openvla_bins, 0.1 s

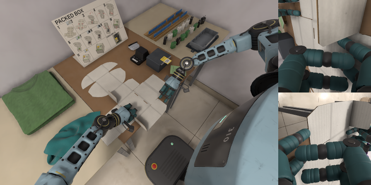R 126 34 696, -53 81 26, -45 0 -89, 0, tips 19 -30 131, 19 -21 85, -19 -21 85, -19 -29 131. L -25 93 665, 57 -18 80, -41 78 47, 0, tips 19 27 131, 19 21 84, -19 21 84, -19 23 131. Base. Camera 654, -2 -51 -86

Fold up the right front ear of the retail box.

127 129 127 128 128 129 0 128 128 128 128 128 128 128 128 128 128 128 128 128 129 129 128 128 128 0 128 129 128 128 128 128 128 128 128 128 128 128 128 128 128
